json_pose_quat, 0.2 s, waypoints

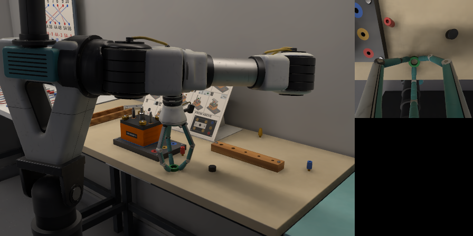R 362 -168 12, 0 0 -100, -78 -63 0, 27, tips 0 -18 199, 18 11 199, -18 11 199. Base. Camera -668 -609 532, 88 36 -31, 38 -92 -1
{"arm": {"position": [0.362, -0.168, 0.012], "rotation": [0.001, -0.902, 0.431, -0.002], "gripper": 0.027, "thumb": [0.000, -0.018, 0.199], "index": [0.018, 0.011, 0.199], "middle": [-0.018, 0.011, 0.199]}, "base": [0.000, 0.000, 0.000]}

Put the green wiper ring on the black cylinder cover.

{"arm": {"position": [0.363, -0.168, 0.014], "gripper": 0.012, "thumb": [0.000, -0.005, 0.194], "index": [0.001, 0.000, 0.192], "middle": [-0.001, 0.000, 0.192]}}
